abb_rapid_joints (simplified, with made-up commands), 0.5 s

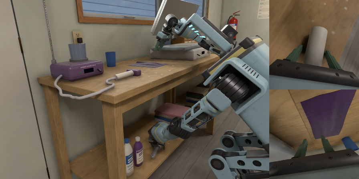R joints 161 15 -78 66 -97 99 -130, 687 -94 966, 49 1 -87, 0 100 0, 46. L joints 82 1 -52 36 -119 45 -61, 617 20 256, 16 -47 -87, -96 -28 -3, 78. Torso joints 119. Camera -20 1035 1064, 61 -74 -28, -78 -63 -4
T_ROB_R: MoveAbsJ [161.1,15.0,-78.1,66.2,-96.7,99.0,-129.7], v10, fine, tool0;
T_ROB_R: g_MoveTo 46.3;
T_ROB_L: MoveAbsJ [81.6,1.3,-52.4,36.2,-119.4,44.9,-60.5], v10, fine, tool0;
T_ROB_L: g_MoveTo 77.8;
Set_torso [118.8];

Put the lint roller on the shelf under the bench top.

T_ROB_L: MoveAbsJ [80.0,6.7,-54.0,49.2,-122.8,49.1,-51.8], v150, fine, tool0;
T_ROB_L: g_MoveTo 78.0;
